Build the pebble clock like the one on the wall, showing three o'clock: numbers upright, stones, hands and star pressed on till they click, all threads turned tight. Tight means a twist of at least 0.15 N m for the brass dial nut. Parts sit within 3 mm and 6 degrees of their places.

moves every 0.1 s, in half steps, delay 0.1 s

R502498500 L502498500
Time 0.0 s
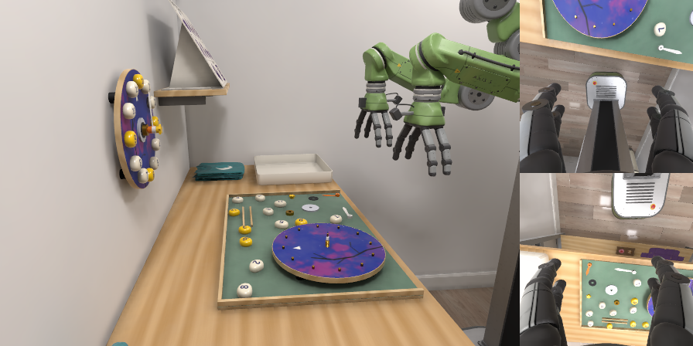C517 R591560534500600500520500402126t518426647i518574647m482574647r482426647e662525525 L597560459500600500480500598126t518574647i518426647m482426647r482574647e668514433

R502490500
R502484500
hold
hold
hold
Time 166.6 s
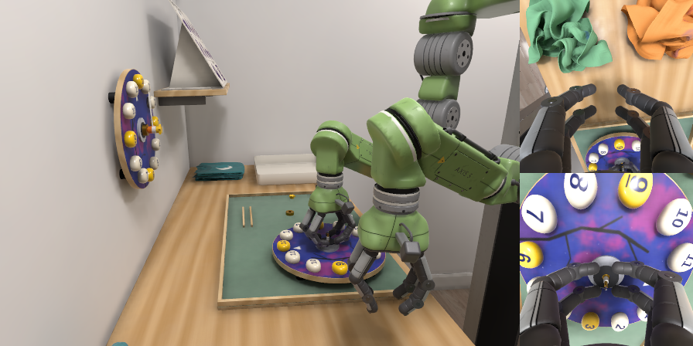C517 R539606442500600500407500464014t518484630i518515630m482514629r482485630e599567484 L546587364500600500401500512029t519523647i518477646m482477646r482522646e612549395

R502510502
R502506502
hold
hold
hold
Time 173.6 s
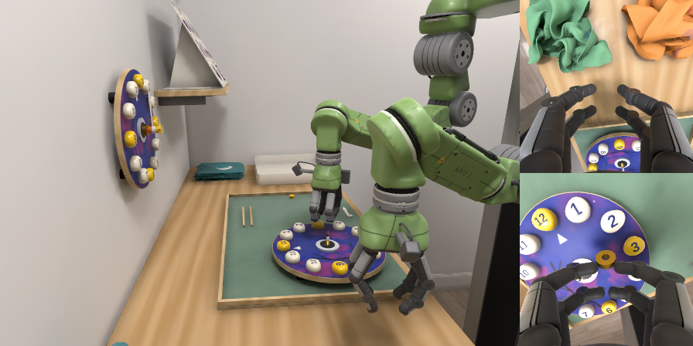C517 R541594449500600501525499597019t518483631i518518630m482509626r482491626e605546489 L546587364500600500401500512029t519523647i518477646m482477646r482522646e612549395

R514504460498456500500
R507510484498482500500
R502512500t500506496i500490495m500501501r500499501
R501508504t500506497i500491496m500502502r500497502
Rt500505497i500493496m500503502r500496502
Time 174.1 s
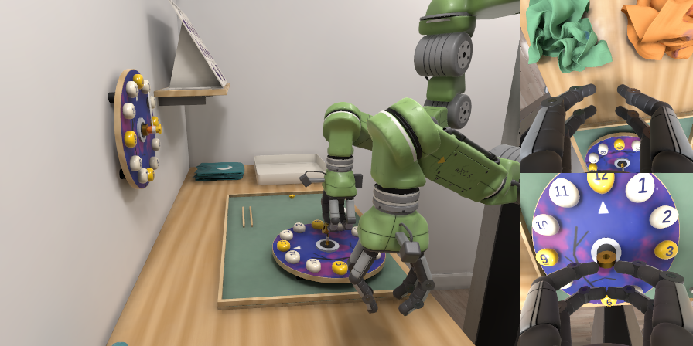C517 R544596442500600500498500600018t518483631i518518631m482508627r482492627e605547487 L546587364500600500401500512029t519523647i518477646m482477646r482522646e612549395

R502502502t500504498i500494497m500503502r500496502
Rm500503501r500497501
hold
Rt500505497i500492496m500499499r500501499
Rt500506496i500490495m500496498r500504498
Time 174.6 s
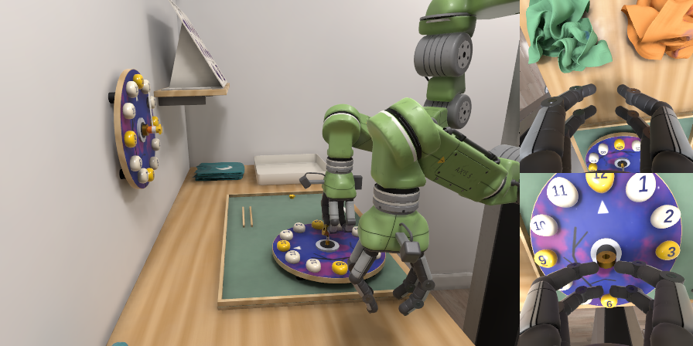C517 R544596442500600500498500600018t518483631i518518631m482512629r482488629e605547487 L546587364500600500401500512029t519523647i518477646m482477646r482522646e612549395

Rt500507496i500489494m500495498r500505498
Ri500488494
R502498502500498500500
R503498504i500489495m500501500r500499500
Rt501506497i500491496m500502501r500498501
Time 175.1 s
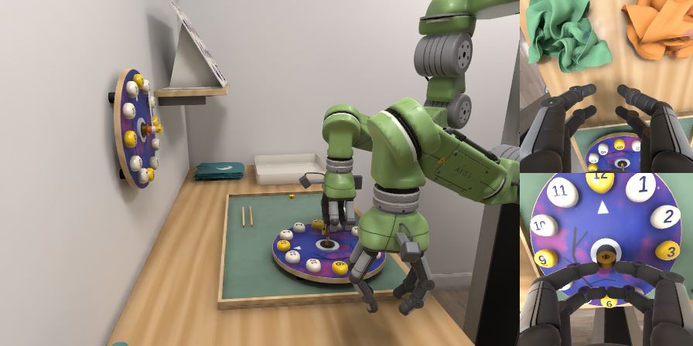C517 R544596442500600500497500600018t518483631i518518631m482507627r482492627e605547487 L546587364500600500401500512029t519523647i518477646m482477646r482522646e612549395

Rt501505497i500492496m500503501r500497501
Rt500504498i500493497m500503502r500496502
Ri500494497m500503501
Rt500503498i500496498
R500496502t500501499i500498499m500499499r500501499
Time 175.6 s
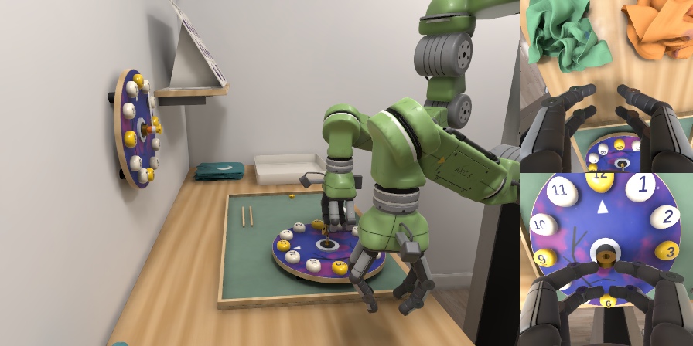C517 R544596442500600500497500600018t518483631i518518631m482511628r482488629e605547487 L546587364500600500401500512029t519523647i518477646m482477646r482522646e612549395

R500492502t500499500i500501500
R502490502t500498500m500500499r500500499
R502490502t500497500i500503500m500502500r500499500
R502492502t500494500i500507500m500510502r500491502
R502494502t500490500i500512499m500516502r500485502
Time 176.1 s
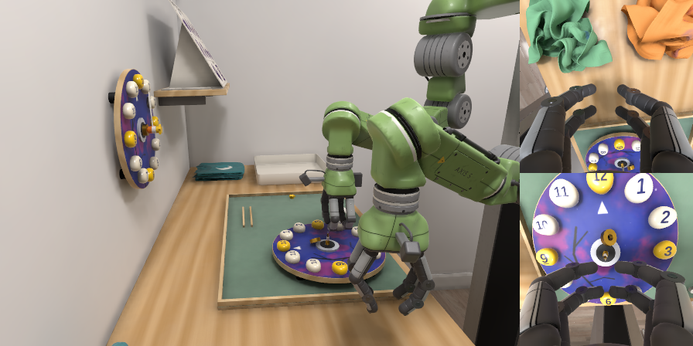C517 R544594442500600500497500600023t518481631i518520631m482512628r482488628e605546487 L546587364500600500401500512029t519523647i518477646m482477646r482522646e612549395

R502496502i500509499m500514502r500486502
Ri500504499
Rt500499499m500504501
hold
Ri500499501
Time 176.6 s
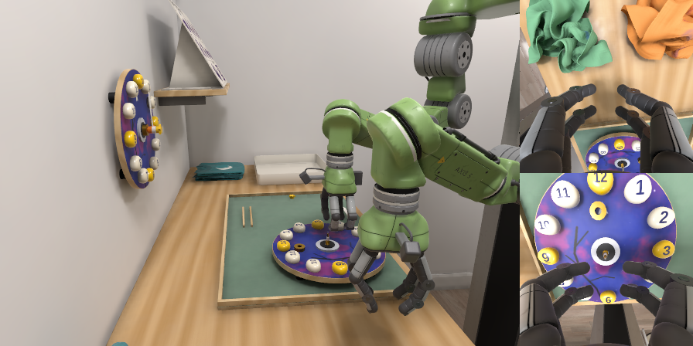C517 R544594442500600500497500600041t518472630i518529630m482527630r482473630e605546487 L546587364500600500401500512029t519523647i518477646m482477646r482522646e612549395

Rr500499500
R498500500t500504500i500498500m500497500r500502500
R481500498500498500500t500502500m500498500r500502500
R462502495500496500500t500504499i500495498m500495498r500505498
R442512494500492500500t500499500i500499500m500499500r500501500
R433522491500490500500t500502499i500496499m500496499r500503499
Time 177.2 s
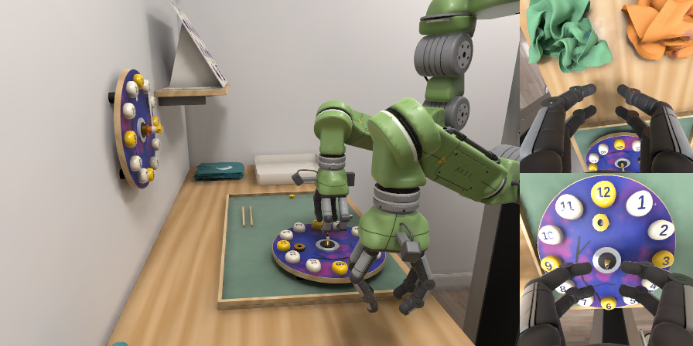C517 R536595441500600500494500600033t518475630i518525630m482524629r482476629e598545484 L546587364500600500401500512029t519523647i518477646m482477646r482522646e612549395

R441524492498492500500t500500501i500500501m500501501r500499501
R458522494498494502500t500501500i500497500m500498500r500502500
R480516500t500500501i500501501m500502501r500499501
R496510503
R502506502
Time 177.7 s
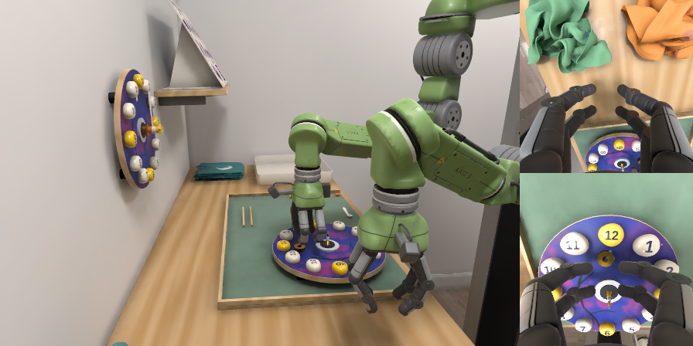C517 R526601439500600500489500599032t518476630i518524630m482524630r482476630e591546481 L546587363500600500401500512029t519523647i518477646m482477646r482522646e612549395

R502504502
R502502502
hold
hold
hold
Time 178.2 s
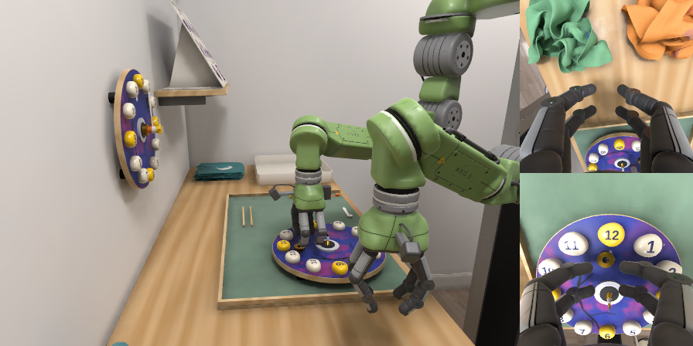C517 R526602439500600500489500599033t518476631i518525631m482525631r482476630e591546481 L546587364500600500401500512029t519523647i518477646m482477646r482522646e612549395

R502514502
R502528502
R502528502
R502522502
R502514502
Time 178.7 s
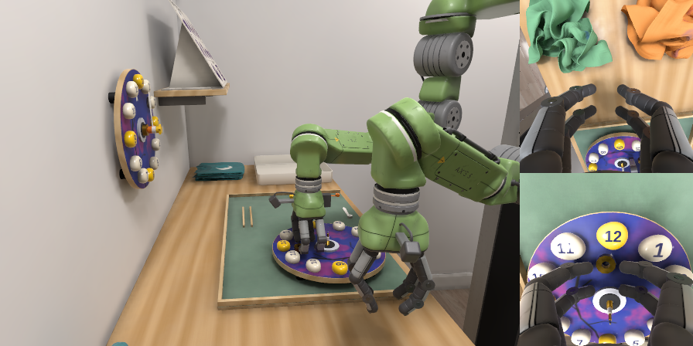C517 R526607439500600500489500599033t518476631i518525631m482525631r482476630e591548481 L546587364500600500401500512029t519523647i518477646m482477646r482522646e612549395

R502508502
hold
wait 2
Rt500503500i500497500m500497500r500502500
Rt500505500i500492500m500492500r500508500
Rt500505500i500490500m500490500r500510500
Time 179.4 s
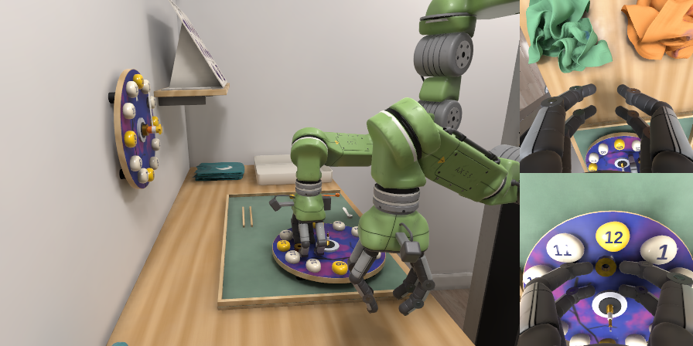C517 R526608439500600500489500599032t518476631i518524630m482524630r482476630e591549481 L546587364500600500401500512029t519523647i518477646m482477646r482522646e612549395

R502502502i500495500m500495500r500505500
Rt500497500i500501500m500495500r500504500
Rt500500499i500497499m500499499r500501499
Rt500502498i500493497m500495497r500505497
Rt500506497i500490496m500494496r500507496
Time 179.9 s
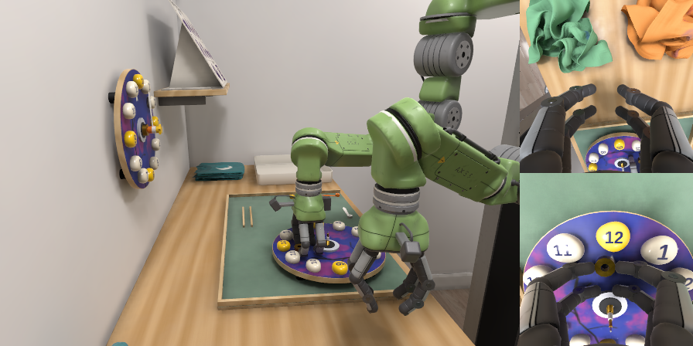C517 R526609439500600500489500599024t518478630i518519630m482515630r482485630e591549481 L546587364500600500401500512029t519523647i518477646m482477646r482522646e612549395

Rt500505498m500494497
Rt500507498i500490497m500494498r500506498
hold
Rt500508498m500497500r500503500
hold
